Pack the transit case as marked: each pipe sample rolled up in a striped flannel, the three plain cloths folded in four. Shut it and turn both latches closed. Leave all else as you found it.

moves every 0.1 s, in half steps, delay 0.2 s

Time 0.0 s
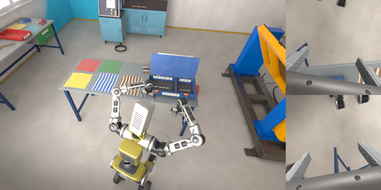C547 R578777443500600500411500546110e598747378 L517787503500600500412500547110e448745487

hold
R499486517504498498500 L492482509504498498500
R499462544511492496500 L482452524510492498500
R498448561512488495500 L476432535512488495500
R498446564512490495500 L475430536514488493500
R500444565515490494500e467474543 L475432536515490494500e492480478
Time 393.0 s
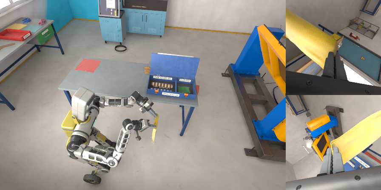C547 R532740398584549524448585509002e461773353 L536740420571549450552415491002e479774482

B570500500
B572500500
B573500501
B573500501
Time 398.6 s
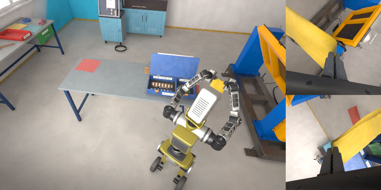C547 R692741529518549585468585458002e698773444 L674741542577549540532415542002e592774521

B511500568
R501498498 L501500498 B511501564
B510501559
B509500554
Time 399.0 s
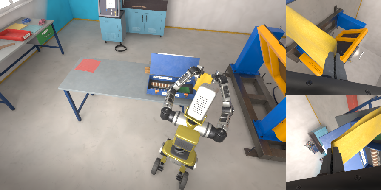C547 R668741551499549587477585452002e692773469 L647741560567549555523415548002e572774522

B508500549
B507500543
L500500500 B506501536
R501500498 B505501530
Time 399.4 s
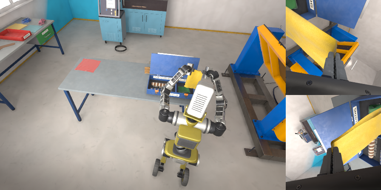C547 R647741563486549586485585449002e684773487 L626741569558549565515415551002e557774521

L503500500 B504500523
R503500500 B502500517
R504500498500502500500 B501500510
L501498498
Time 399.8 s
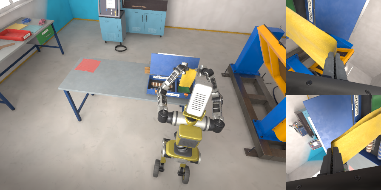C547 R637741568480549585489585448002e679773494 L615741573553549569511415552002e550774519

hold
hold
R500500500
hold
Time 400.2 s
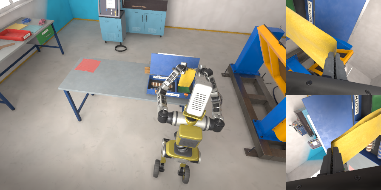C547 R636741568480549585489585448002e678773495 L615741573552549570511415552002e550774519

hold
hold
hold
hold
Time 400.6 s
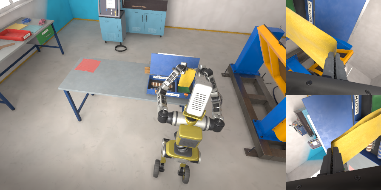C547 R636741568480549585489585448002e678773495 L615741573552549570511415552002e550774519

B503500500
B514500500
B528500500
B539500500
B540500500
B531500500
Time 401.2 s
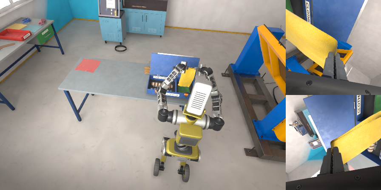C547 R638740576480549585489585448002e680773505 L616740580552549570511415552002e552774529

B514500500
hold
hold
hold
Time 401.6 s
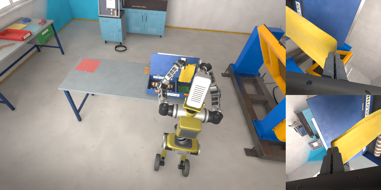C547 R640741588480549585489585448002e682773514 L618741592552550569511415552002e553774537

hold
hold
hold
hold
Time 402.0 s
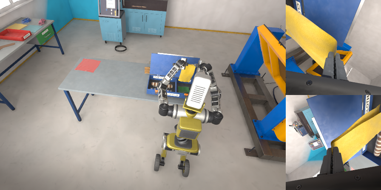C547 R640741586480549585489585448002e682773513 L618741591552549570511415552002e553774537

hold
hold
hold
hold
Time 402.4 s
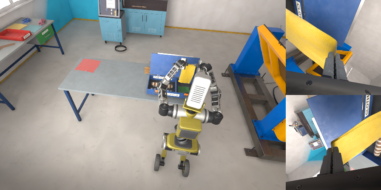C547 R640741586480549585489585448002e682773513 L618741591552549570511415552002e553774537

hold
hold
hold
hold
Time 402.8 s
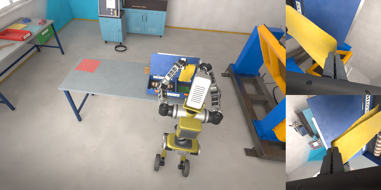C547 R640741586480549585489585448002e682773513 L618741591552549570511415552002e553774537

hold
hold
hold
hold
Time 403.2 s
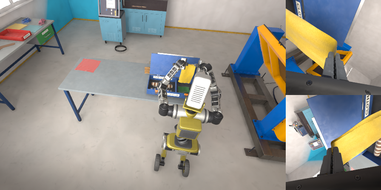C547 R640741586480549585489585448002e682773513 L618741591552549570511415552002e553774537

hold
hold
hold
hold
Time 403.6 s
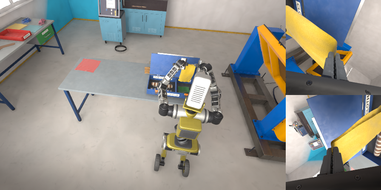C547 R640741586480549585489585448002e682773513 L618741591552549570511415552002e553774537

hold
hold
hold
hold
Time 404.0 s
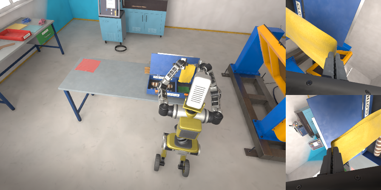C547 R640741586480549585489585448002e682773513 L618741591552549570511415552002e553774537

hold
hold
hold
hold
